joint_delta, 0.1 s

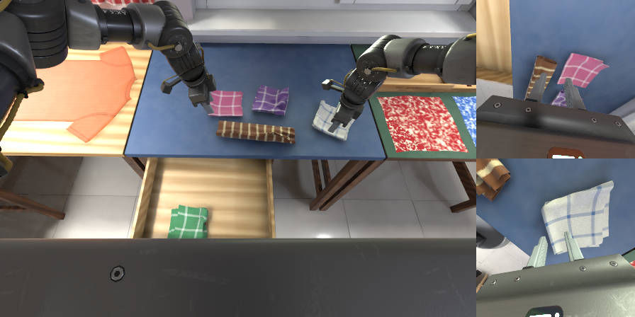R joints 84 31 -122 71 -52 4 72, 596 -330 830, 7 2 -100, 88 -47 5, 35. L joints 91 11 -119 73 -49 8 -111, 621 90 904, 11 -20 -97, 99 7 10, 35. Torso joints 809. Base. Head 0 62. Camera 115 -1 1485, 47 0 -88, 0 -100 0

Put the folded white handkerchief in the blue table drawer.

R480492502484511494500500 L500500500501500500500500 B500500500 E499500
